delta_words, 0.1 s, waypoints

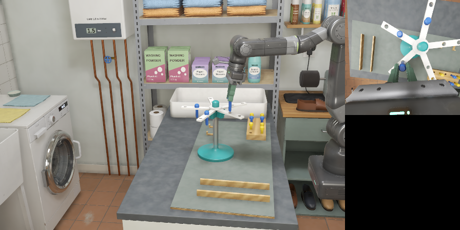R 223 513 1528, -18 98 0, -4 -1 100, 19. Base. Camera 819, -1 36 93, 100 4 0

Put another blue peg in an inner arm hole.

R down 15 tipaway 0 close 19 B500500500
